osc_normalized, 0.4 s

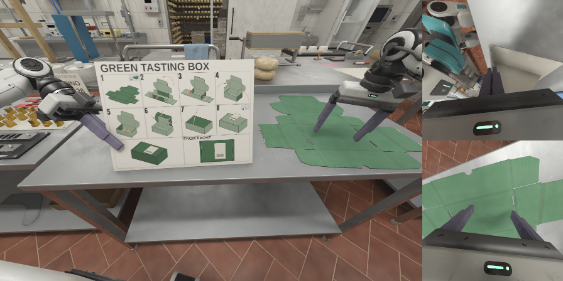R 628 -325 867, 9 -2 -100, 20 98 0, 110. L 386 344 895, -16 -75 -65, 83 25 -50, 3. Base. Head 13 41. Camera 153 18 1172, 73 16 -66, 22 -98 0

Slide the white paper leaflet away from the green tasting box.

[0.000, 0.000, 0.000, 0.000, 0.000, 0.000, -0.72, -0.342, 0.250, 0.000, -0.008, -0.002, 0.274, 1.00, 0.000, 0.000, 0.000, 0.000, 0.000]
